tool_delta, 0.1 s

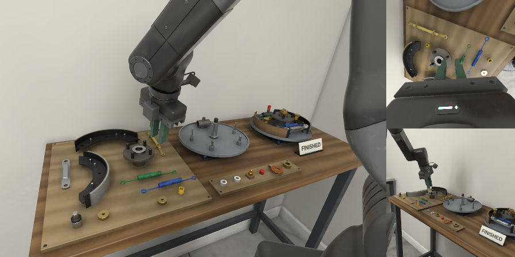R -66 275 514, -12 96 26, 75 26 -61, 20. Base. Camera 386, 4 43 90, 100 -9 0

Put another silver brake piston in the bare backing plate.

R430507489498521487500 B500500500
